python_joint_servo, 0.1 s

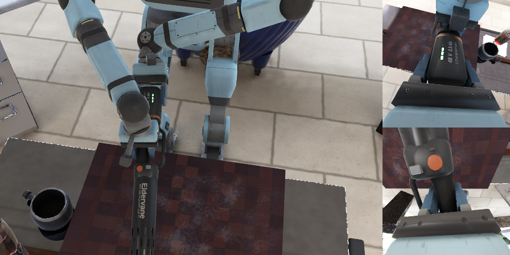R joints 101 -3 -118 41 -58 77 32, 788 8 1152, 3 8 -100, 12 -99 -8, 35. L joints 109 10 -113 101 -133 82 -75, 653 -1 1202, 84 15 -53, 12 -99 -8, 62. Torso joints 389. Camera 1430 231 2135, -60 -9 -79, -16 99 1
right.servo_j([1.768, -0.060, -2.055, 0.710, -1.015, 1.337, 0.551])
right.gripper.move(0.035)
left.servo_j([1.908, 0.182, -1.970, 1.763, -2.319, 1.427, -1.311])
left.gripper.move(0.062)
torso.move(0.389)

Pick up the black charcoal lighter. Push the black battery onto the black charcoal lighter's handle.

right.servo_j([1.781, -0.046, -2.057, 0.747, -1.024, 1.308, 0.568])
right.gripper.move(0.025)
left.servo_j([1.902, 0.180, -1.977, 1.743, -2.333, 1.413, -1.315])
left.gripper.move(0.052)
